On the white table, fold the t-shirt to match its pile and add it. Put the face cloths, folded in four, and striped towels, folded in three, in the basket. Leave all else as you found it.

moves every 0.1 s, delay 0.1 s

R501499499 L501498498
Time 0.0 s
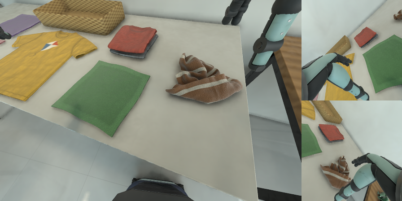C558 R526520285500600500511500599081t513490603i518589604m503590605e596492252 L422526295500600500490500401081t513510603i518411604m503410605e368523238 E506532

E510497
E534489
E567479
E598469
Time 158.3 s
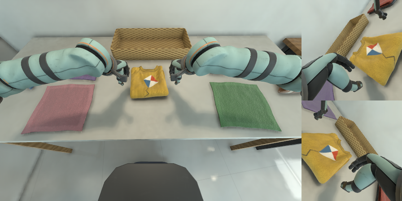C559 R524590328500600501476499597038t513514604i517564605m503565605e603548286 L470590327500600500476500403038t512486604i517435605m503435605e392552285 E500545

R502501466500502500500 L499501463500498500500
R501502469 L500502466499498500500
R500502473499502500500i500501500 L500502470499498500500t500501500i500499500
R500502479 L500501477
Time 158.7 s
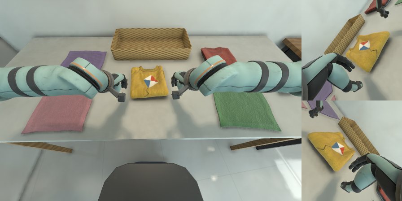C559 R525591314499600501479499598039t513514604i517565605m503565605e605547285 L470591312500600501479501402038t512486604i517435605m503435605e390550284 E500545

R500501486 L500500484499499500500
R500500492 L500500492
hold
hold
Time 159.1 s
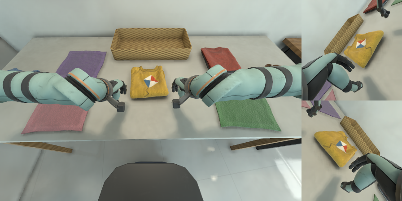C559 R525592311500600501480499598039t513514604i518565605m503565605e605547285 L470592308500600500480500402039t512487604i517435605m503435605e390550284 E500545

hold
R499498500501500500500 L501498499502500500500
R498498502503500500500 L502498500503500500500
R497499503505500501500 L503499502504500499500
R497499504506500501500t500501500i500499500 L504499504506500498500t501500500
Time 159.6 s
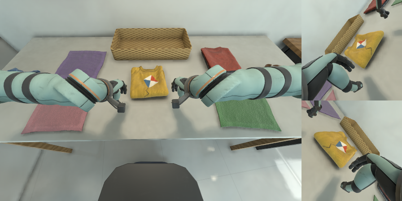C559 R524592312499600504480496598039t513514604i518565605m503565605e604548286 L470592309500600503480503402039t512487604i517435605m503435605e390551284 E500545

R496499505507499502500t500500501 L504499505507500499500i500501500
R495500505508499502500 L504500505508500499500
R496500505508499502500m500499500 L505500505509500498500t500495500i500503500m500502500
R496500505508499502500t500501500m500500501 L505500504509500498500t500500501i501500500m500500501
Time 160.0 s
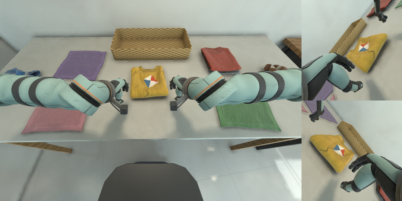C559 R522592314497599513479487597039t513514605i517565605m503565605e604550286 L472592311502599512480512403039t513487604i517435605m503435605e391553285 E500545

R496500505508499502500m500499500 L504501504508500498500t500496500i500503500m500502500
R496501504508499502500t500502500 L503501504508500499500t500501500i500499500m500501500
R496502504508499502500t500501500 L504501504508500499500
R496502504508499502500i500499500 L504502504508500498500i500499500
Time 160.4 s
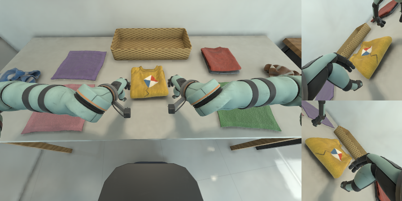C559 R520593318494596526478473594037t513515605i517564605m503564605e604556285 L474593315505596526481526405035t513484604i518437605m503436605e392560285 E500545

R496502504508499502500 L503502504509500498500
R496502503508499502500m500499500 L503502503509500498500
R497502503509498502500 L503502503508500498500
R497503503509498502500 L503503503508500498500t500499500
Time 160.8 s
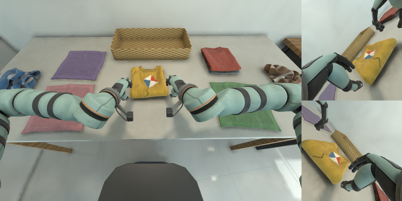C559 R519594320490592537477462589036t513515605i517564605m503564605e604561284 L475594317508592538482539410036t513485604i518436605m503436605e393565283 E500545

R497504503508499503500 L503504502508500499500i500501500
R497504503508499503500t500501500i500499500 L503504502509500499500m500501500
R497504503508499502500 L503504502509500498500e502508498
R497504502508499502500 L503504502508500498500
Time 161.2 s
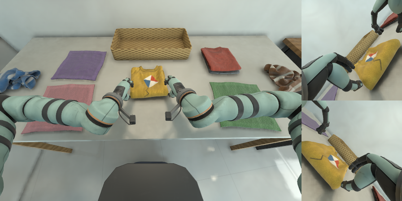C559 R517596322486587547477451584035t513515605i517563605m503563605e604566283 L476596319509587548483549414035t513485604i518437605m503437605e393569282 E500545

R498505502508499502500m500499500 L502504502508500498500
R498505502508499502500 L502505502508500498500
R497506502507499502500 L502506502508500499500t500499500i500501500
R497507502507499502500 L502507502507500499500
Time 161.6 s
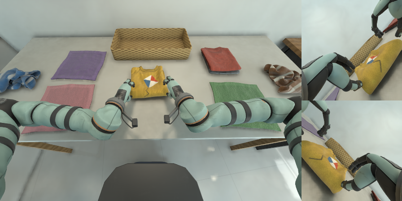C559 R516599324483581557477441577034t513516605i517563605m504563605e604570281 L478599321512580558484559421035t513484604i518437605m503437605e394573281 E500545

R498511501e498506499 L502511501504500499500
R498515501e497505500 L501515501
R498517501e496507499 L501517501
R499517500e496508499 L501517501
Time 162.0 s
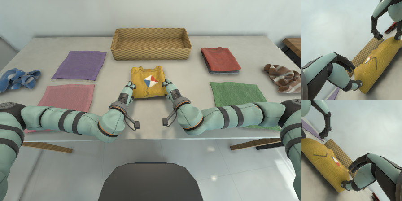C559 R515605325481577561478436573034t513516605i517563605m504562605e602575280 L478605322513576564485565425034t513484604i518438605m503437605e395578280 E500545

R500514500 L501513501
R499509500 L501509500
hold
R500500499
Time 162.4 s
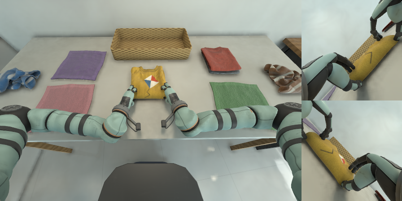C559 R514610326481577561478436573033t513517605i517563605m504562605e601577279 L479611323513576563485565425034t513484604i518438605m503437605e396579279 E500545

Rt500499500
L500499499
Rt500498500
hold
hold
Rt500497500
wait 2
R500499501 L500498500
R499499502t500499500 L500498502
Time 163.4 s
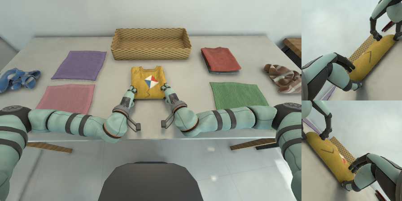C559 R515611326481577561478436574034t513516604i517563605m504562605e601577279 L479611323513576563485565425034t513484604i518438605m503437605e396579279 E500545

R499499502t500499500i500499500 L500499502
R499499502501500500500t501500500 L500499502
Rt500500501 L500499502e502496503
R500499501t500499500 Le502496503
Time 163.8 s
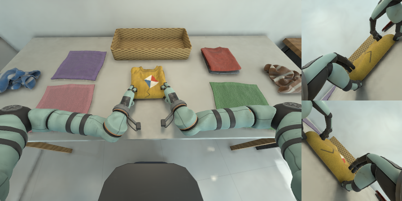C559 R514611327481576562478435573033t513516604i517562605m504562605e601577280 L479611324513576563485565425034t513484604i518438605m503437605e396579280 E500545

R500499502t500506499i500496499m500498500 L500499501t500494499i500504499m500503499
R499500502t501512497i500492498m500496499 L500499501t501488498i500508499m500505499
Ri500492498m500496499 L500499501t501484497i500510498m500506499
R500499501t501510498i500493499m500496499 L500499501t501484496i500510498m500506499
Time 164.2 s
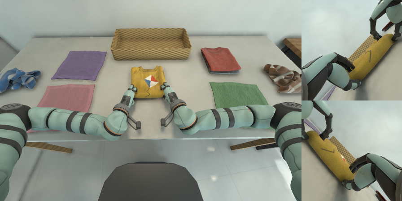C559 R514611328481576562478435573022t513524603i517557604m504560604e601577280 L479611325513576563485565425022t513476603i518443604m504441605e396578280 E500545

R500499501t501516495i500489497m500493498 L500499501t501483494i500512496m500508498
R500499501t502519493i500487496m500492498 L500499501m500507498
R500499501500499500500t503525488i499482493m500489497 Lt501492497i499508498m500505499
R500500501t503526486i499480492m500490497 L500500501t501490497i499509498m500505499
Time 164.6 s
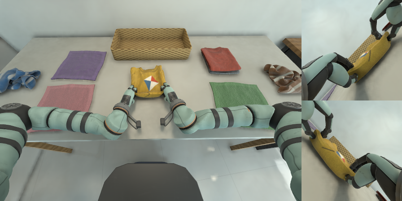C559 R514612329481576562478435573005t515534601i518551603m503553603e601577280 L479611326513576563485565425005t514466601i518449603m503447603e396578280 E500545

Rt503526485i500479491m500490497 Lt502481491i499516494m500508497
R499500500t504530481i501475488m501489496 L500500500t503476487i499519491m501510496
R499501501t504530482m501489496 L500501501t504472483i499523489m501512495
R500501501t505533478i501473486m501487494 L500501501t504469479i497525487m501514494
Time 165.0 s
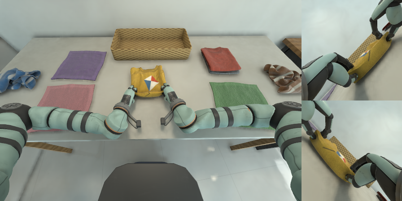C559 R514612329481576562477435573003t514534602i516550604m503550603e601577280 L479612326513576563485565425003t514465601i519450604m503449604e396578281 E500545

R500501501t505535475i500471484m501486493 L500501500t504466476i496527485m500515493
R500501501t506536474i500470483m501486493 L500501500t505465474i497529483m500516492
R500502501t506537472i499469482m499485492 L500502501t505464474i498530483m500516492
Rt505538472m497485493
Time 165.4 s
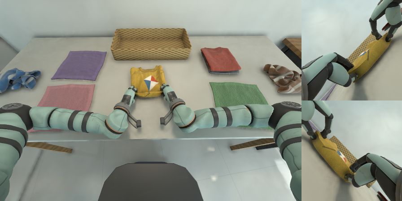C559 R514613330481576562477435573003t515534602i517549604m508549604e600577281 L479613327513576563485565425002t514465601i518450604m503450604e397578281 E500545

R500501500t505539471 L500500500t506464473i498531482m503516492
Ri498469481m498484492 L500500500t507463472m504516492
Rt505540470i498468480 Li499532481
Rm502485492 Lt507462472m504517492
